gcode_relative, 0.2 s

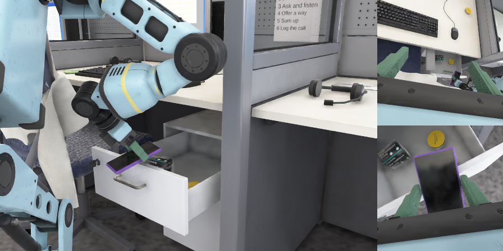R 148 -355 192, 32 -50 -81, -87 -49 -4, 71. L 416 -40 729, 32 -70 -63, -77 -58 26, 110. Camera -755 -415 530, 96 -9 -28, -10 -100 -1

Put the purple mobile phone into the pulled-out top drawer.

T1 G91 G1 X35.0 Y-8.8 Z6.6 A1.8 B-0.7 C-7.4 S61.4
